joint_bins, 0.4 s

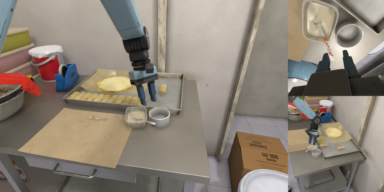R joints 68 29 11 110 -24 52 -37, 410 -521 125, -27 -1 -96, -7 -100 3, 34. Camera -57 -202 471, 73 -47 -50, -56 -83 -4

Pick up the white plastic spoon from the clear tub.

117 124 130 135 114 138 121 92
